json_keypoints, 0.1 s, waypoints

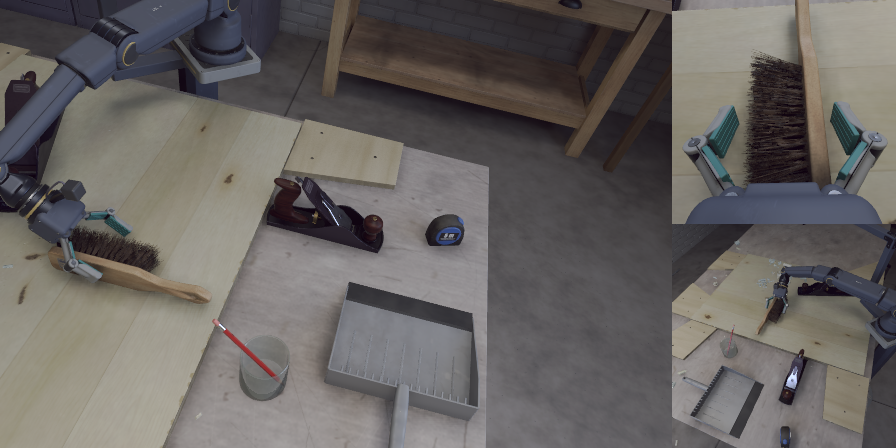R 544 -394 56, 57 56 -60, 71 -71 0, 96. Camera 1191 -491 820, -51 46 -72, 54 83 14
{"arm": {"points": [475.7, -462.1, 127.5, 502.8, -353.3, 55.5, 584.7, -435.5, 55.6]}}

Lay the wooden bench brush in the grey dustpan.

{"arm": {"points": [475.6, -462.0, 128.3, 516.8, -367.8, 55.8, 570.4, -421.6, 55.9]}}
